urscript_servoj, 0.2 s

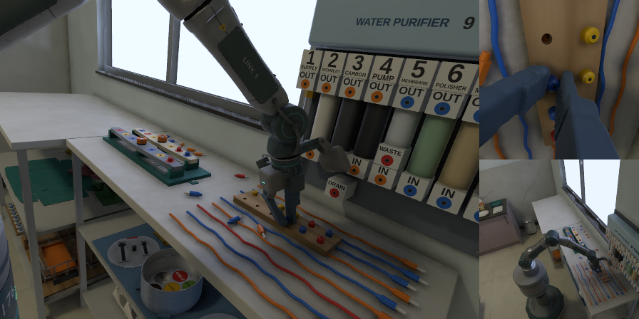R joints 6 44 88 2 31 86, 718 -72 867, 30 -2 -95, 95 -5 30, 13. Torso joints 134. Base. Camera 292 -493 1197, 50 80 -33, 87 -48 15
servoj([0.1092, 0.7619, 1.5384, 0.0283, 0.5344, 1.4951])
rq_move(220)
set_torso([0.134])
set_base([0.000, 0.000, 0.0000])

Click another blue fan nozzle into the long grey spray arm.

servoj([0.1040, 0.7301, 1.5420, 0.0241, 0.5622, 1.5040])
rq_move(234)
